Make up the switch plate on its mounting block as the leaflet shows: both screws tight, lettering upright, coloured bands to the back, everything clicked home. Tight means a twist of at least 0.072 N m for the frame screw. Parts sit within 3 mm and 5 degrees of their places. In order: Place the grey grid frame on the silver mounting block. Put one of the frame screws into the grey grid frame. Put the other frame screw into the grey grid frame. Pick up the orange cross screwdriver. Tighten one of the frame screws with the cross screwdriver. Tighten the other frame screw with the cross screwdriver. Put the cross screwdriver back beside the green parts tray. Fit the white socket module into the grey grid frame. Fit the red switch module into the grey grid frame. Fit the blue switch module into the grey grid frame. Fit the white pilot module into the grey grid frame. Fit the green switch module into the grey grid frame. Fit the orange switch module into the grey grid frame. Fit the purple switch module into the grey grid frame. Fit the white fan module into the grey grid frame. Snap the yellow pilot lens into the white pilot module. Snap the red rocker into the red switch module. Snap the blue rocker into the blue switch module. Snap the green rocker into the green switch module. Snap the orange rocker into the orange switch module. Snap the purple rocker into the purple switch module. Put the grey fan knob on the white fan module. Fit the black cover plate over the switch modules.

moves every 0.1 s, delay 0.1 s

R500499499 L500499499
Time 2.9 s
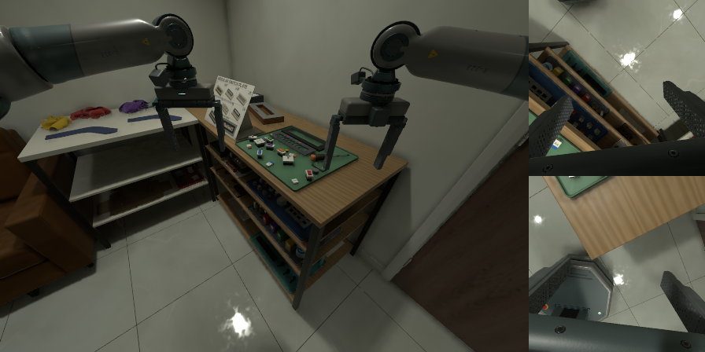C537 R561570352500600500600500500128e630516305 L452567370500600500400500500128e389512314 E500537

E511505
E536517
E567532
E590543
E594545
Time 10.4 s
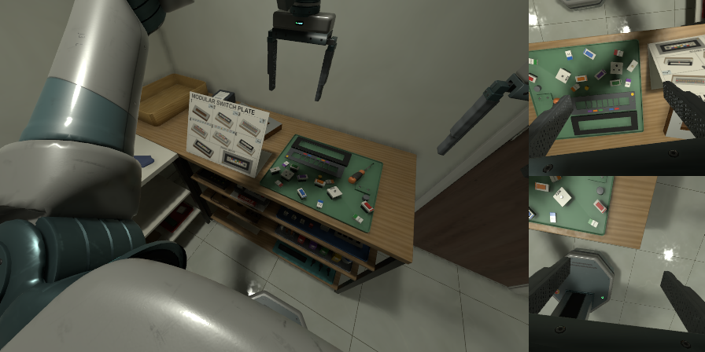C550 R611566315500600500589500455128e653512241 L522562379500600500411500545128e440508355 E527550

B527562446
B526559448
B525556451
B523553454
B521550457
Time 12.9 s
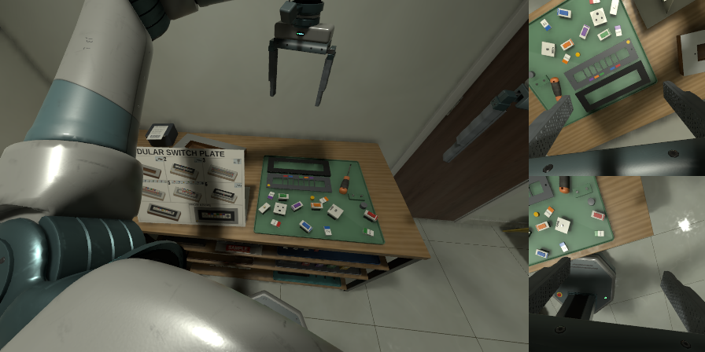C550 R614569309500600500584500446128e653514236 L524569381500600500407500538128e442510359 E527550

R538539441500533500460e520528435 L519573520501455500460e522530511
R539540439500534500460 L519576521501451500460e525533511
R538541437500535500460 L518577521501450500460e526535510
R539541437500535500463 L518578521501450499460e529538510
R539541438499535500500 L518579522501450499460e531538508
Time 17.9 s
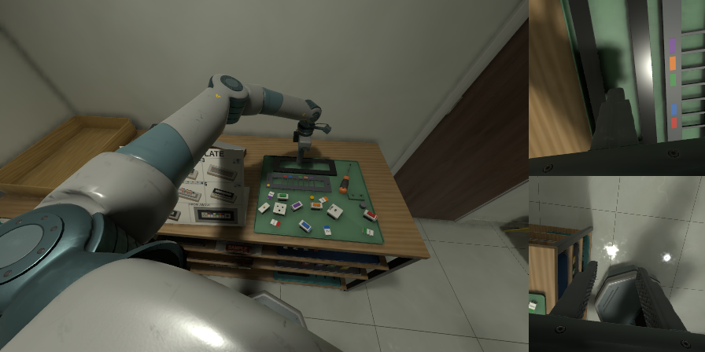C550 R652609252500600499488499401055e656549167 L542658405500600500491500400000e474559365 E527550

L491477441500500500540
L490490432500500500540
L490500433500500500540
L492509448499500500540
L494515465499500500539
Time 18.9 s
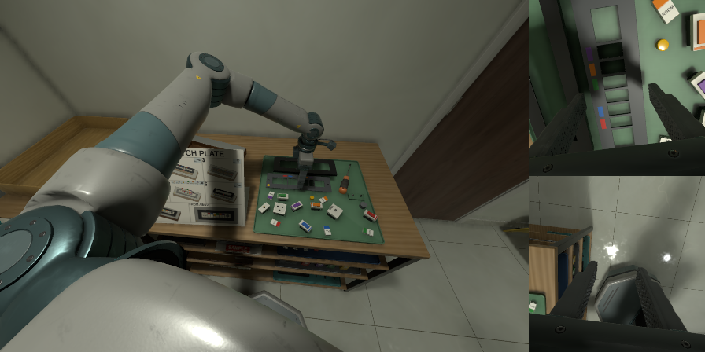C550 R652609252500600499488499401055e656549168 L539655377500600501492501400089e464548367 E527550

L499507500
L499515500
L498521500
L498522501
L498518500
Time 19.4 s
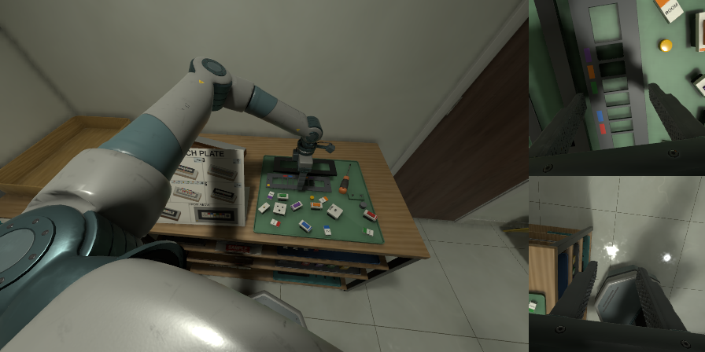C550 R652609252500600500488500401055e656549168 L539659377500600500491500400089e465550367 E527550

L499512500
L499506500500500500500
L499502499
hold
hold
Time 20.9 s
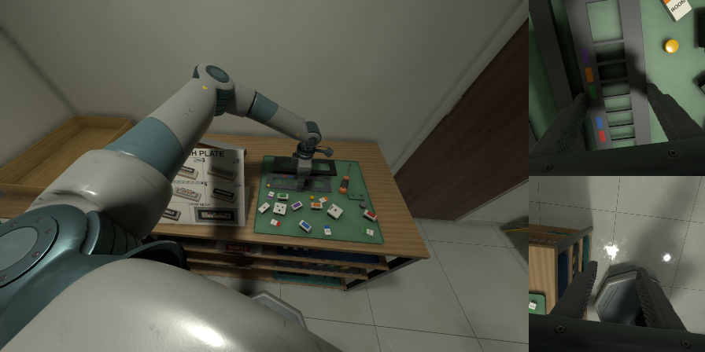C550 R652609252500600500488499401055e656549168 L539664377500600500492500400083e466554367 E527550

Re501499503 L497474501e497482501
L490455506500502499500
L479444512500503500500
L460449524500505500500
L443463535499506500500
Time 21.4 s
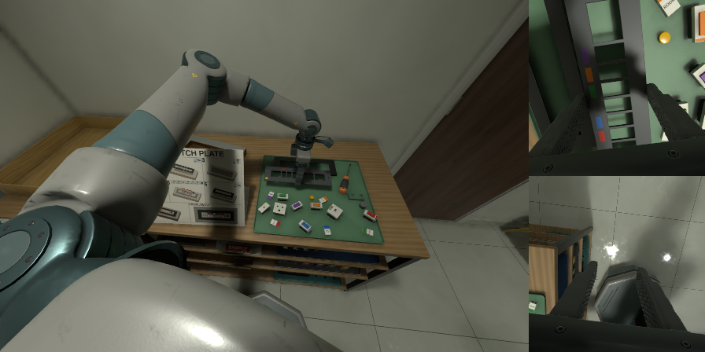C550 R652609252500600500488499401055e656549168 L536651380500600501489500401083e461547368 E527550

L429480544499507500500
L423491549500508500500e439497498
L421497550500508500500e443500496
L421498550500508500500
L421498550500508501500
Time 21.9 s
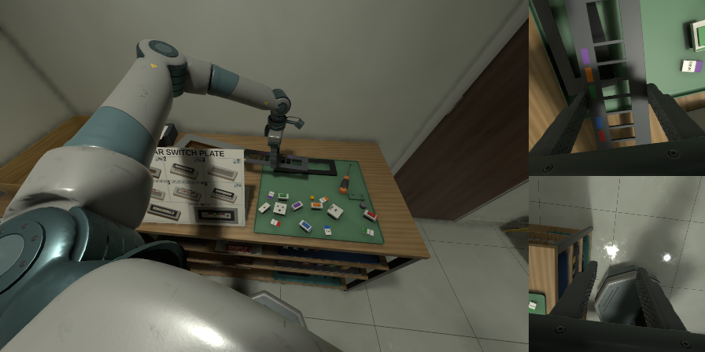C550 R652608252500600500488499401055e656549167 L510644396500600500480500402083e439542367 E527550

L420499550501508501500
L421500549501508501500
L425501547501508500500
L437502539500506500500e477509494
L451503530500505500500e486507496
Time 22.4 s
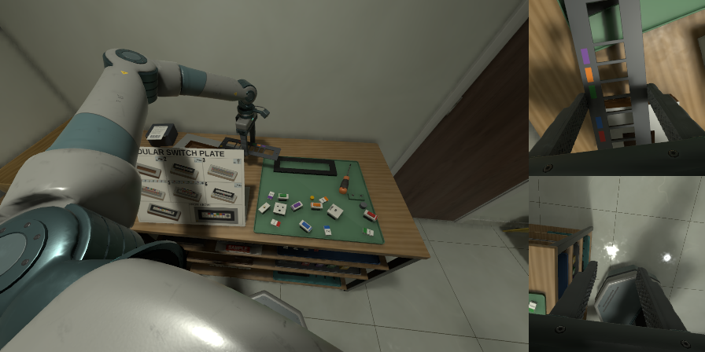C550 R652609252500600500488500401055e657549167 L478645417500600500468500405083e419546364 E527550

L470502518
hold
hold
hold
hold
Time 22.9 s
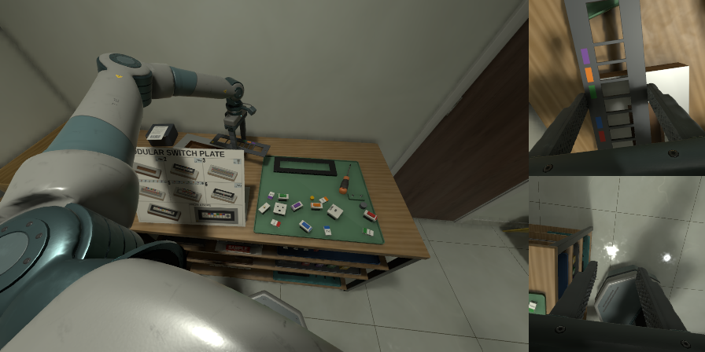C550 R652609252500600500488499401055e656549167 L470646422500600499466499406083e417547363 E527550

L499499499
hold
hold
L500500499
hold
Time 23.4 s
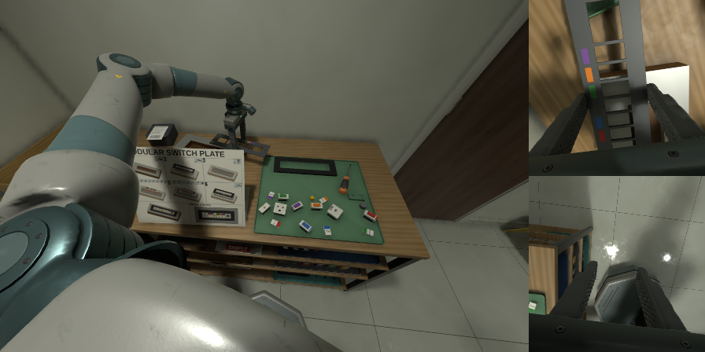C550 R652609252500600499488499401055e656549167 L470646422500600500466500406083e417547363 E527550

hold
L491499500
L479499501
L460500502
L444500503
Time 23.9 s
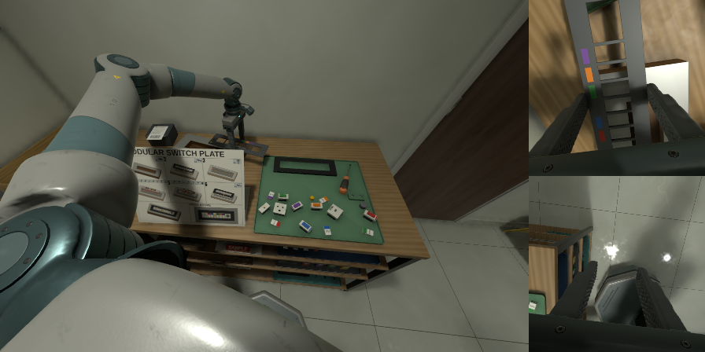C550 R652609252500600500488499401055e656549167 L467646422500600500466500406083e415547363 E527550

L431501505
L424502505
L423505505e465505483
L428508505e470506484
L444513504501499501500e480507489
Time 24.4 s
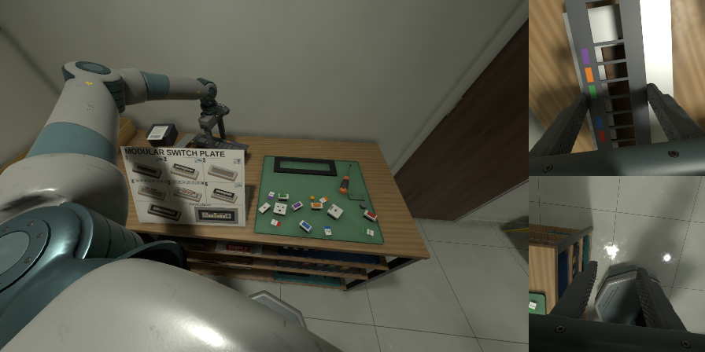C550 R652609252500600500488499401055e657549167 L439647424500600499466500406083e399549355 E527550

L462516502e490509494
L480513501
hold
hold
hold
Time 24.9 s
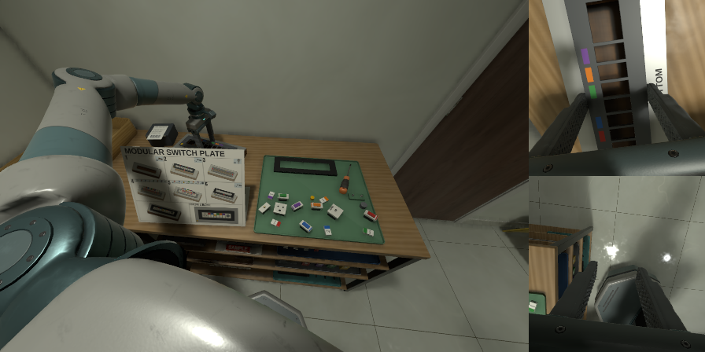C550 R652609252500600499488499401055e657549168 L429652425500600500467500406083e396551354 E527550

hold
hold
L499501499
L500502499500500499500
L500504499
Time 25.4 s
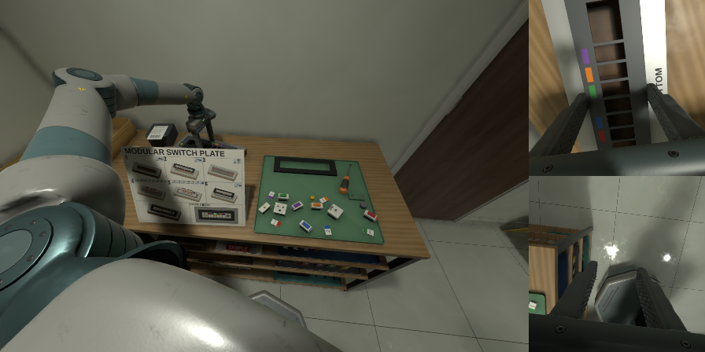C550 R652609252500600499488499401055e657549168 L429652425500600500467500406083e396551354 E527550

L500505499
L500506499
L500505499
L500505499
L500505499
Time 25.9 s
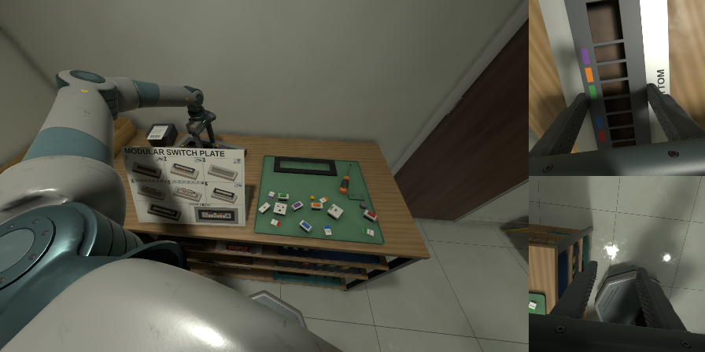C550 R652609252500600499488499401055e657549168 L429655425500600500467500406083e396552354 E527550

hold
hold
L500499499
hold
hold
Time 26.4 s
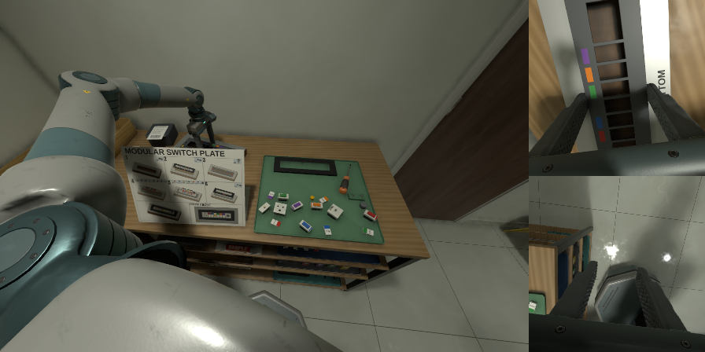C550 R652609252500600500488500401055e657549168 L429655425500600500467500406083e397553354 E527550

hold
hold
hold
L500499499500500500510
hold
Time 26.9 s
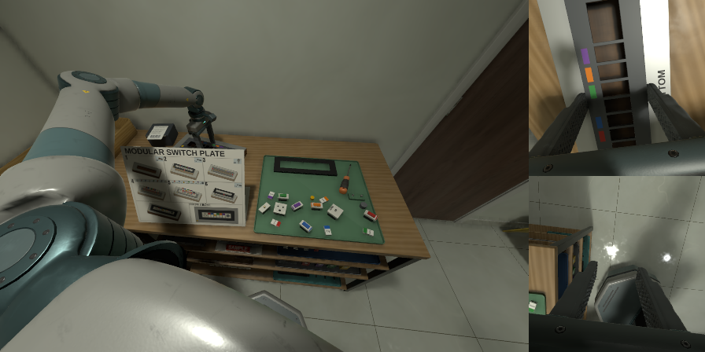C550 R652609252500600499488499401055e657549168 L429655425500600500467500406083e397553354 E527550

hold
hold
L499496498
L499486498
L506476496
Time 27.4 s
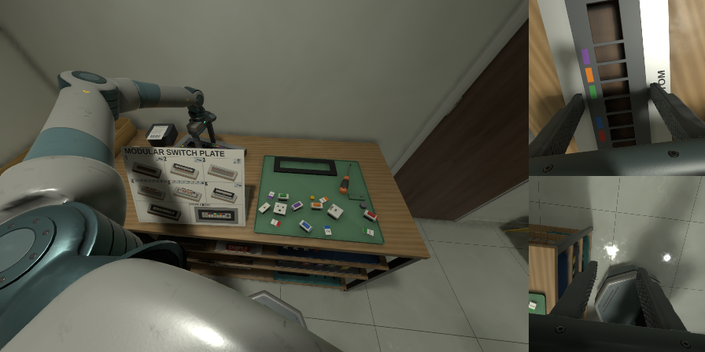C550 R652609252500600499488499401055e657549168 L429654425500600500467500406093e396552354 E527550

L526473489
L548476480
L567485472
L577491468500500500460e523490512
L581496466500500500460e532489516
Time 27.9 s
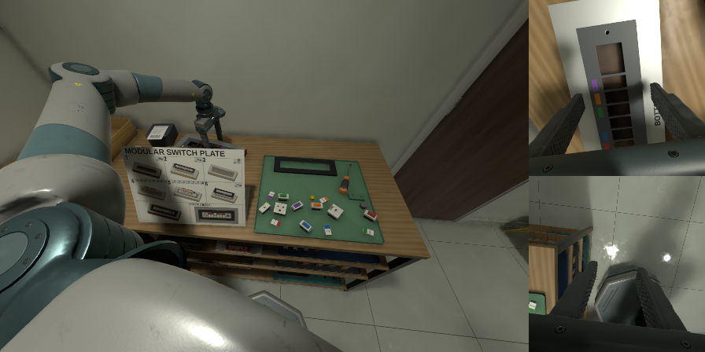C550 R652608252500600499488499401055e657549168 L443647420500600500467500406093e397548354 E527550

L583498465500500500460
L583499465500500500465
L583499464
L583499465
L583499464e554498517
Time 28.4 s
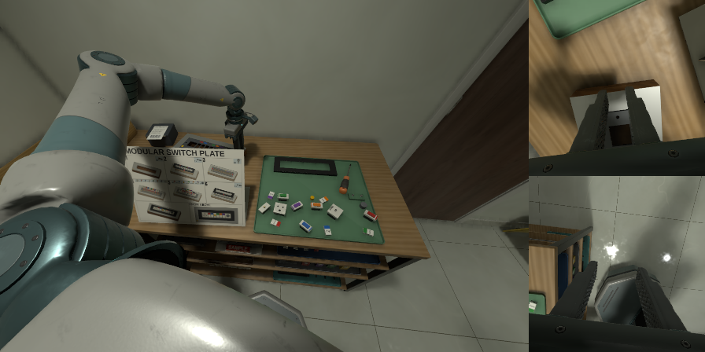C550 R652609252500600499488499401055e657549168 L475646407499600501467500406025e410545360 E527550

L583499464e560496516
L583499465e563498514
L583499465e567500512
L583499465e570502509
L583499465e571501505
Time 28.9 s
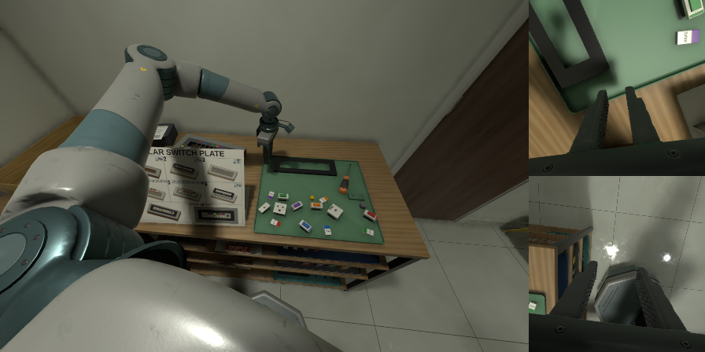C550 R652609252500600499488499401055e656549168 L508647394499600501467500406025e432544367 E527550

L583499465
L583499465
L583499465
L583499465
L582500465e578510485
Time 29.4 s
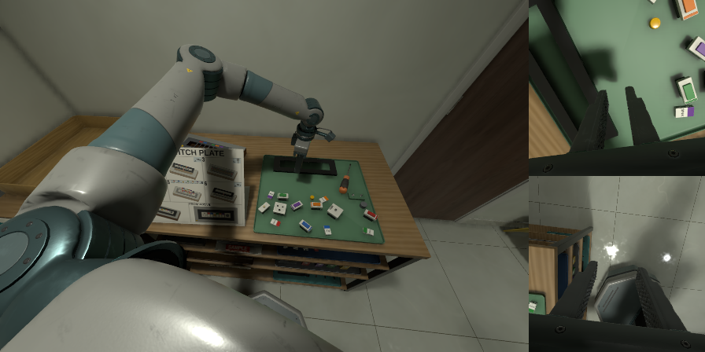C550 R652608252500600499488499401055e656549168 L540646381499600500467500406025e460544368 E527550

L582499465e577510480
L583499465e578512475
L583500465e579515470
L582502465e578517463
L578509466e576524458
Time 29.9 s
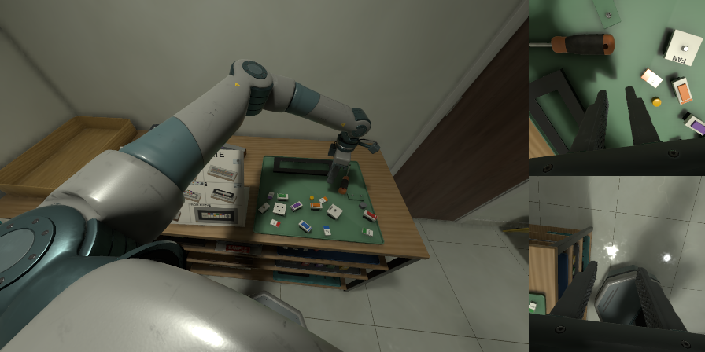C550 R652609252500600500488499401055e656549168 L572647368499600500467500406025e490549360 E527550

L569517470e568528456
L549524478
L529526487
L512520494
L503511498
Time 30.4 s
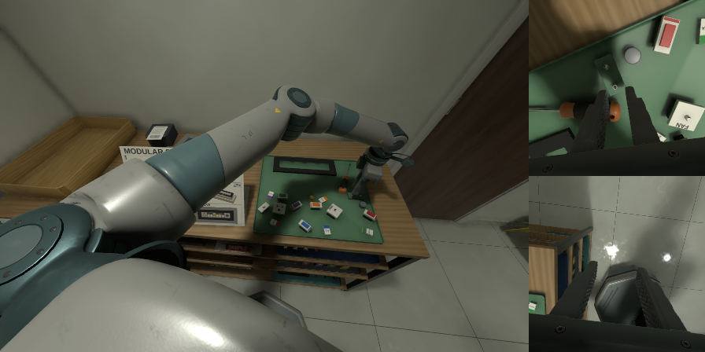C550 R651609252500600500488500401055e655549168 L594654359499600500467500406025e514558346 E527550

hold
L499500500500500499500
hold
hold
L498504500
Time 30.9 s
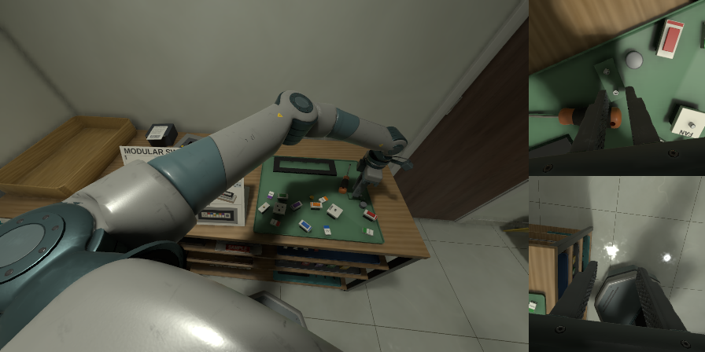C550 R652608252500600500488500401055e656549168 L595656359500600500467500406025e515560345 E527550

L497510500
L497515501
L498516500
L498512500
L498509500
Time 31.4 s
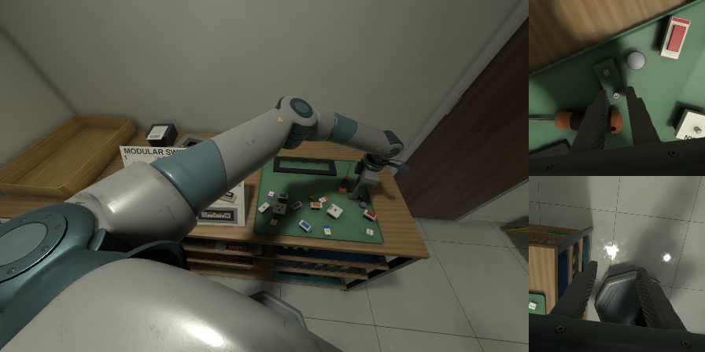C550 R652608252500600500488499401055e656549168 L595660359500600500467500406025e516563344 E527550

hold
hold
hold
L499499499500501500475
hold
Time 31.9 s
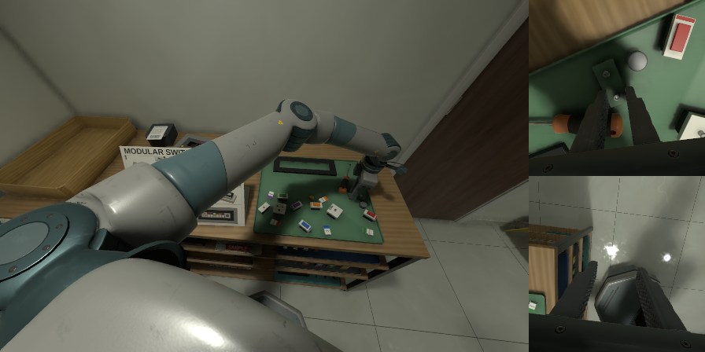C550 R652608252500600500488499401055e656549168 L595662359500600500467500406025e516565344 E527550

hold
hold
hold
hold
hold
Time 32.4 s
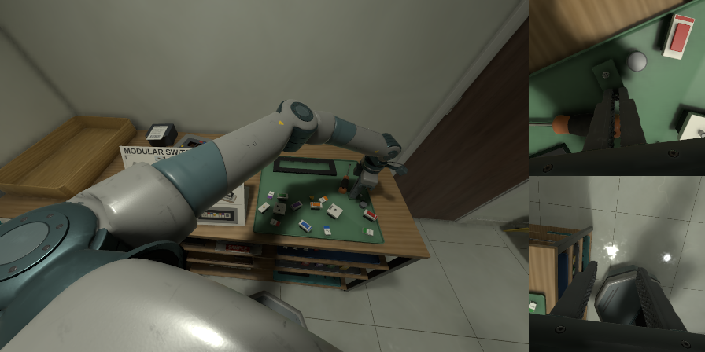C550 R652608252500600500488499401055e656549168 L595662359500600500466500406008e516565344 E527550

hold
L498498500
L497498500
hold
hold
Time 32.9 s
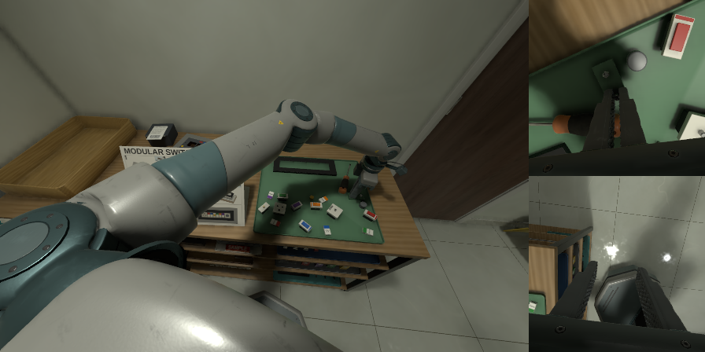C550 R652608252500600500488499401055e656549168 L595662359500600500466500406008e516565344 E527550

hold
L498488500500499500500
L496476500500497500500
L487459504500491500500
L475450509500483500500
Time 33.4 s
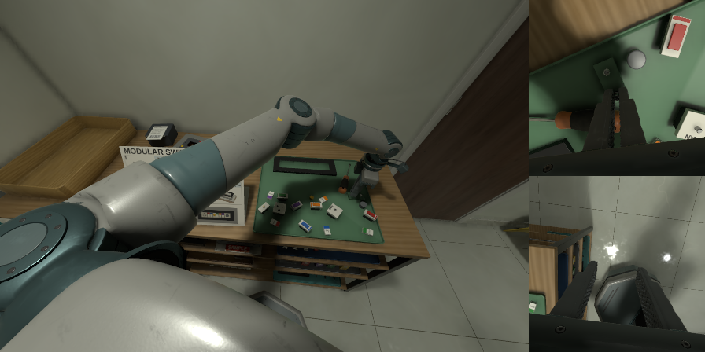C550 R652609252500600500488499401055e656549168 L594658359500600500468500405008e515563345 E527550

L455454517500475499500
L437466523500469500500
L424481528499466500500e433470536
L419491530499464500500
L416497531499464500500
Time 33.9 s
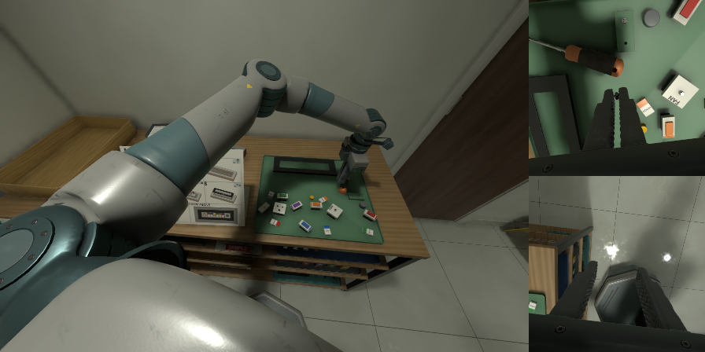C550 R652609252500600500488500401055e656549168 L572645368501600501507501400008e492546359 E527550

L416499531499463500500
L416499531499464501500
L416499531500464501500
L416499531500464501500e430489510
L416499532500464500500e432491507
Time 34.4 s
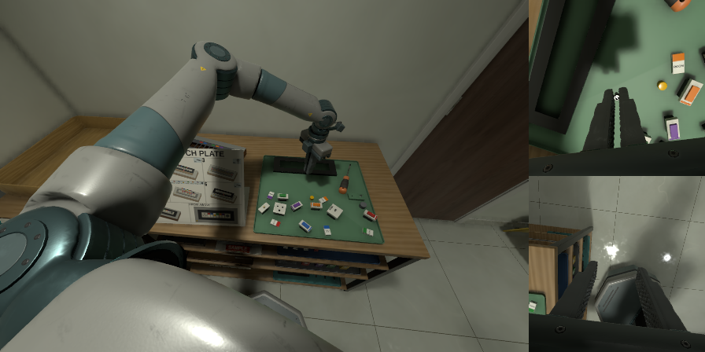C550 R652609252500600500488500401055e656549168 L540645381500600501553500415008e464541367 E527550

L416499532500464500500e432491503
L416499532500464500500
L417499531500464500500
L416500531499464501500
L417499532500464500500e434507491
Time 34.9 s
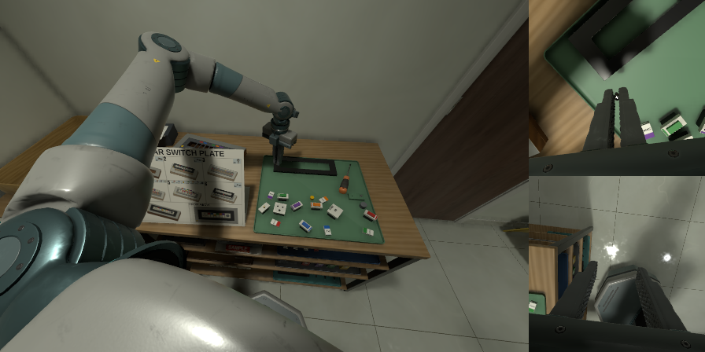C550 R652609252500600500488500401055e656549167 L512644392501600501584500446008e442538367 E527550

L416499532500464501500e437512489
L416500532500464500500e438512486
L416500531500464501500e446508485
L416499532500464500500
L417499531500464501500
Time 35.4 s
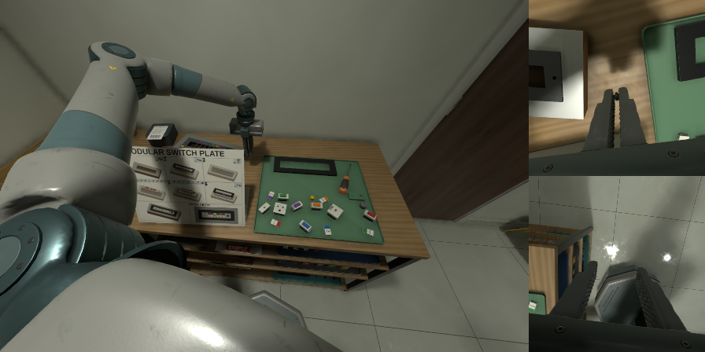C550 R652609252500600500488500401055e656549167 L480645404500600500600500491008e417541363 E527550

L417499532500464500500
L417499531500464501500
L417499532501464501500
L417499532501464501500
L416499532501464501500
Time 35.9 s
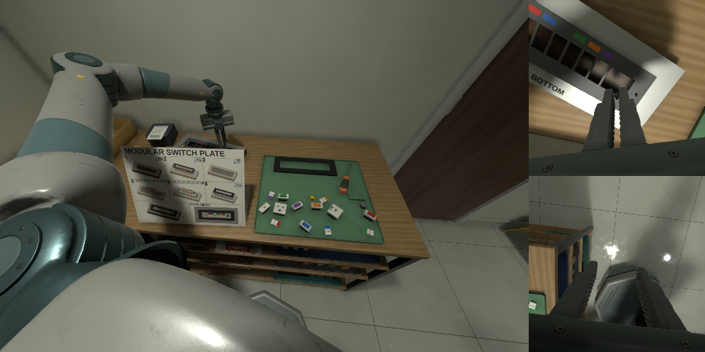C550 R652609252500600500488500401055e657549168 L448645417500600500592500539008e400544356 E527550

L416499531500464500500
L417500531500464500500
L417500531500464500500
L419502530501465501500
L424504529501467501500
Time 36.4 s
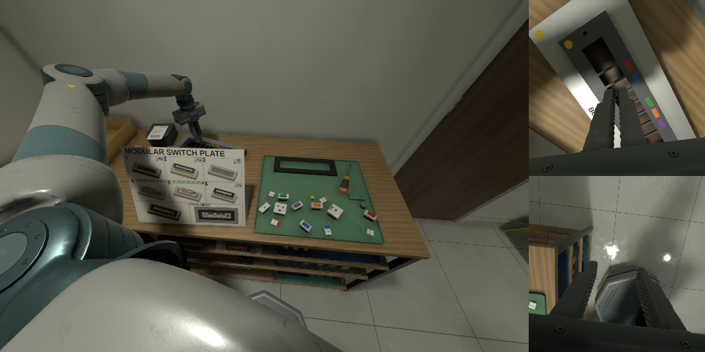C550 R652608252500600500488500401055e657549168 L417645429501600499563500577008e394548352 E527550

L440510522501475501500
L460515515501483501500
L479513508501491501500
L491508503
hold
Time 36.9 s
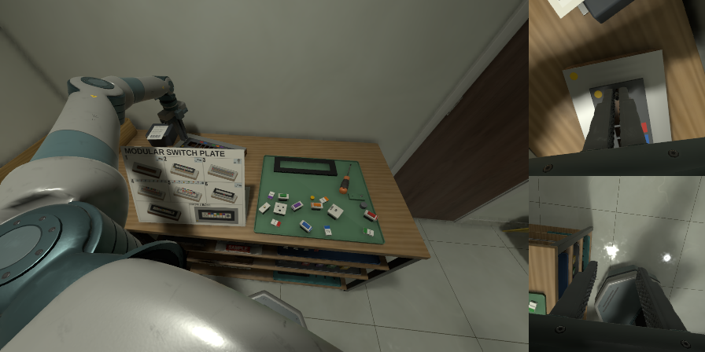C550 R652608252500600499488499401055e657549167 L397649437500600500539500592008e399557355 E527550

hold
hold
hold
hold
hold
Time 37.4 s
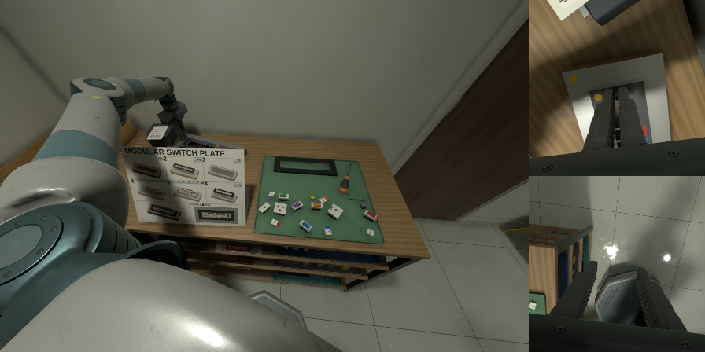C550 R652608252500600499488499401055e657549168 L397650437500600500538500592008e399557355 E527550

L501499498
L502499498
hold
hold
hold
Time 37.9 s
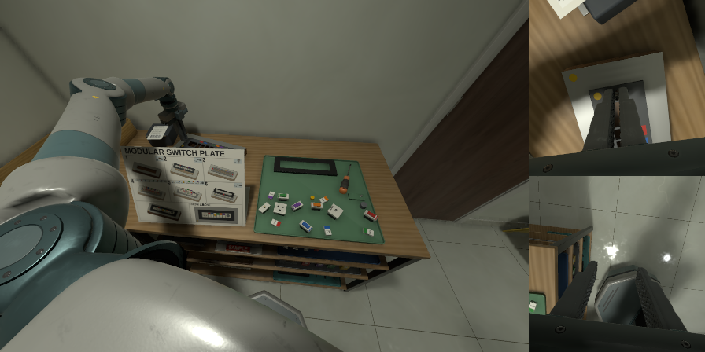C550 R652608252500600499488499401055e657549168 L397650437500600500538500592008e399557355 E527550

hold
L500499499
L500501499
L500503500
L500505499
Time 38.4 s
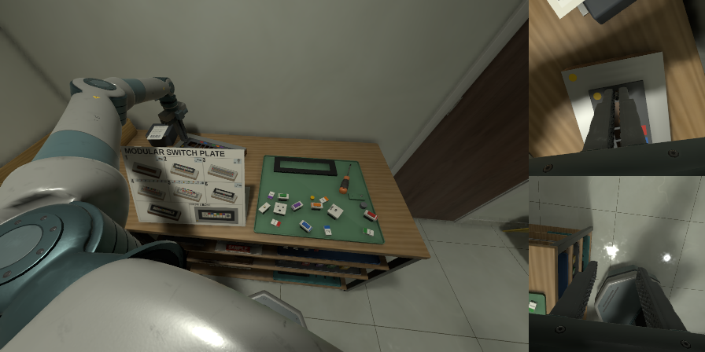C550 R652608252500600499488499401055e657549168 L397650437500600500538500592008e399557355 E527550

L500506499
L499506498
L499506498
L499506498
L500505499
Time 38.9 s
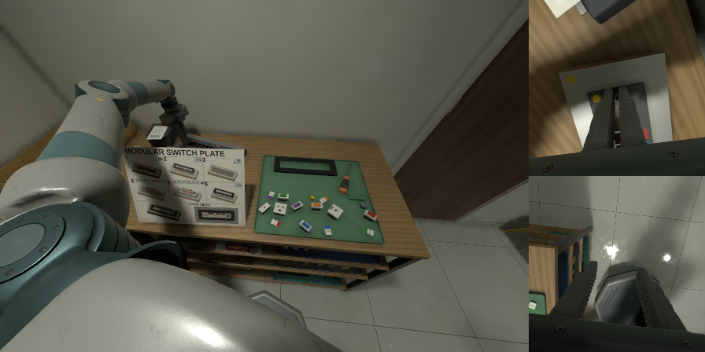C550 R652608252500600499488499401055e657549168 L397653437500600500538500592008e400558356 E527550

L500503499
hold
L500499499
hold
hold
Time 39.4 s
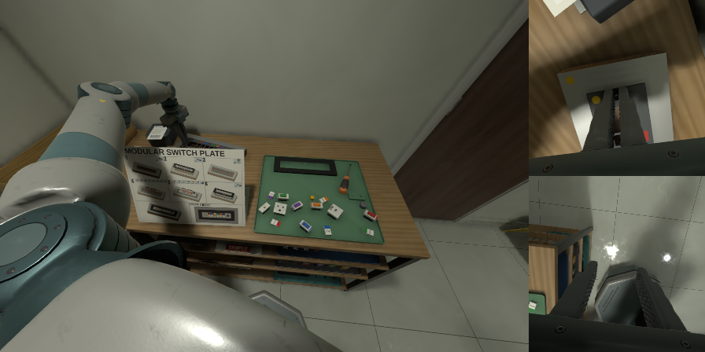C550 R652609252500600500488499401055e657549168 L397654437500600500538500592008e400559356 E527550

hold
hold
hold
L499499499500524500500
L500500499500547500500
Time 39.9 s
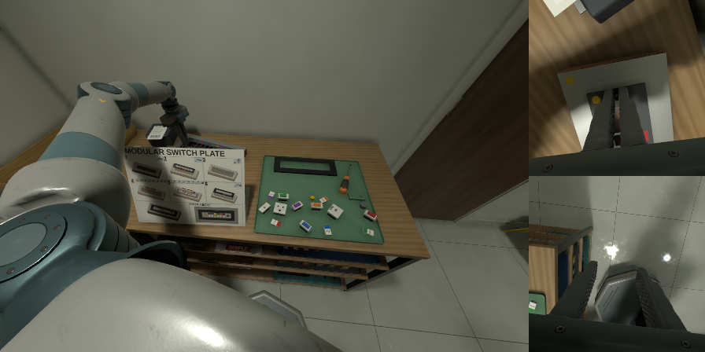C550 R652608252500600499488499401055e657549168 L397654437500600500539500592008e400559356 E527550

L500500499500567500500
L500500499500575500500
L500500499500578500500
L500500499500579500500
L500500499500580500500
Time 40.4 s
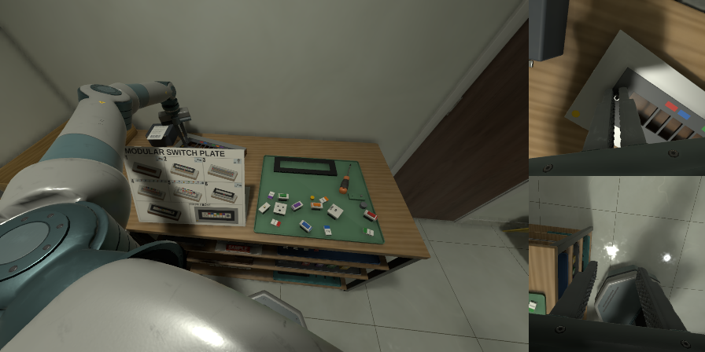C550 R652609252500600500488499401055e657549168 L397654437500600500596500529008e400561356 E527550

L500500499500580499500
L500500499500580499500
L500500499500579499500
L500500499500579499500
L500500499500579500500e502502500
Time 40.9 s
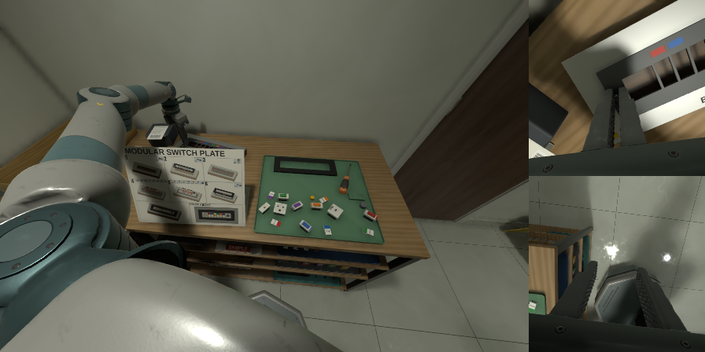C550 R652609252500600500488499401055e657549168 L397654437500600500572500430008e400562355 E527550

L500500498500580500500
L500500498500580500500
L500500498500580499500
L500500498500580499500
L500500498500575500500
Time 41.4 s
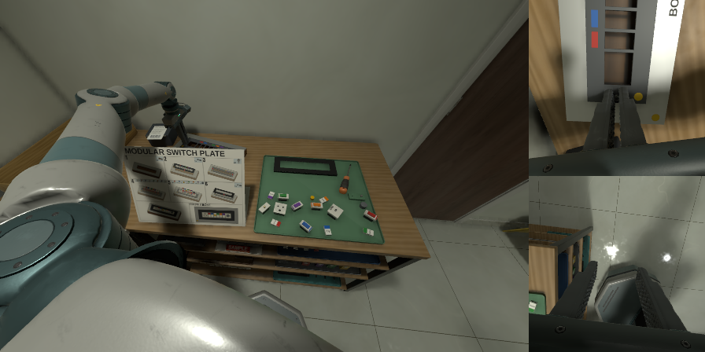C550 R652609252500600499488499401055e657549168 L397654437500600500474500403008e399562355 E527550

L500500498500561500500
L500500498500545500500
L500500498500534500500
L500500498500529500500
L500500498500527500500e505500504
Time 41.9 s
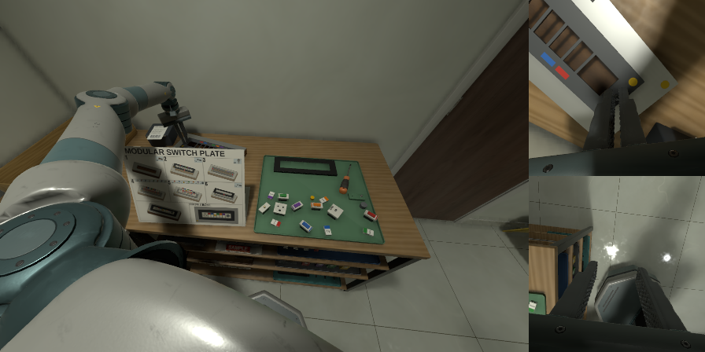C550 R652608252500600499488499401055e657549168 L397654437500600500417500445008e399563354 E527550

L500500498500526500500
L500500498500519500500
L500500498500512500500
hold
hold
